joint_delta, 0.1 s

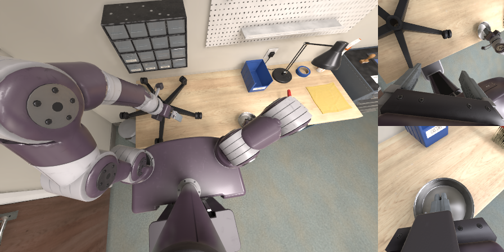R joints 66 54 62 72 -32 -55 -6, 308 -504 55, 65 -38 -67, -50 -86 0, 4. L joints -19 -10 26 136 50 23 123, 275 40 353, 9 -35 -93, -52 -81 26, 94. Torso joints 940. Camera -4 -10 910, 36 -5 -93, -14 -99 0

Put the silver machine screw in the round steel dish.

R501540494469503498497496 L501500501500500500499500
